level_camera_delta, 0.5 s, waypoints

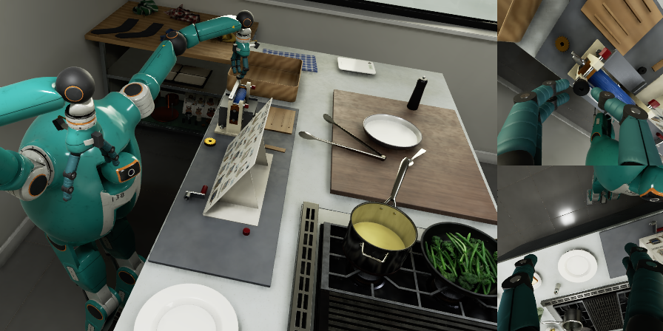R -296 673 761, 0 100 0, 43 0 90, 126, tips 0 -75 146, 12 74 147, -12 74 147. L 50 853 1722, 0 100 1, 47 1 -88, 32, tips 0 25 145, 12 -24 147, -12 -24 147. Base. Camera 1078, 6 62 78, 99 -10 0

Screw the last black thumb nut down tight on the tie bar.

R500500500 L500483500500500500499t500500500i500501500m500500500 B500500500
